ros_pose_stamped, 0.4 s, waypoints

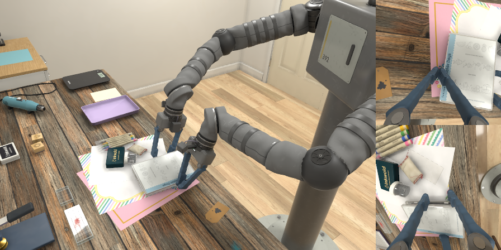R 657 -57 785, 25 7 -97, -92 -31 -26, 51. L 612 104 777, 42 9 -90, 33 -94 6, 0. Camera 733 801 1496, -16 -81 -56, -98 18 2
right_pose: {position: {x: 0.6572, y: -0.0568, z: 0.7850}, orientation: {x: -0.805, y: 0.579, z: -0.079, w: 0.103}}
right_gripper: {position: 0.0515}
left_pose: {position: {x: 0.6118, y: 0.1038, z: 0.7767}, orientation: {x: -0.961, y: -0.168, z: -0.220, w: 0.008}}
left_gripper: {position: 0.0000}

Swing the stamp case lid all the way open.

right_pose: {position: {x: 0.6563, y: -0.0520, z: 0.7898}, orientation: {x: -0.847, y: 0.513, z: -0.052, w: 0.129}}
right_gripper: {position: 0.0495}
left_pose: {position: {x: 0.6092, y: 0.0996, z: 0.7768}, orientation: {x: -0.961, y: -0.172, z: -0.219, w: -0.007}}
